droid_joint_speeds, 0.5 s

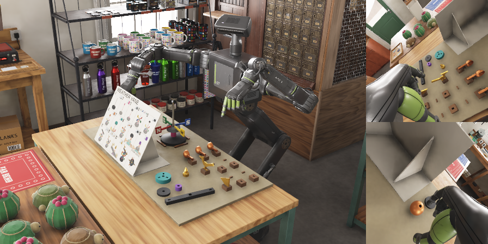R joints 97 51 -93 96 78 -59 28, 569 -212 134, 0 -1 -100, 94 35 -1, 44, tips 15 6 125, 15 87 125, 6 43 74, -10 40 66, -22 39 60. L joints 12 88 27 116 89 -93 25, 371 414 273, 0 0 -100, -100 0 0, 72, tips 15 12 123, 15 -106 124, 6 -43 74, -10 -40 66, -22 -39 60. Torso joints 354. Base. Camera 1475 1688 1008, -50 -76 -42, -83 55 0

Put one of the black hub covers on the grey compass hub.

[-0.36, -0.63, 0.15, -1.43, 0.56, 0.22, -1.30, 0.54, 0.000, 0.000, 0.000, 0.000, 0.000, 0.000, 0.000, 0.000, 0.000, 0.000, 0.000, 0.000, 0.000, 0.000, 0.000, 0.01, 0.01, 0.00, 0.00, 0.01, 0.00, 0.00, 0.25, 0.000, 0.000, 0.000, 0.000, 0.000, 0.000, 0.000, 0.000, 0.000, 0.000, 0.000, 0.000, 0.000, 0.000, 0.000, -0.003, 0.000, 0.000, 0.000]
